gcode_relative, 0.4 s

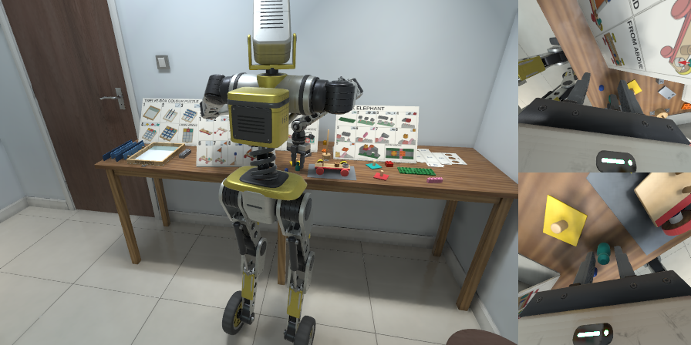R 393 15 31, 0 0 -100, -28 -96 0, 36. L 377 156 140, 0 0 -100, 96 -28 0, 51. Base. Camera -889 -400 643, 81 40 -44, 43 -90 -3

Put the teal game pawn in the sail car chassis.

T1 G91 G1 X1.0 Y-0.2 Z-2.4 A0.0 B0.0 C0.0 S0.0
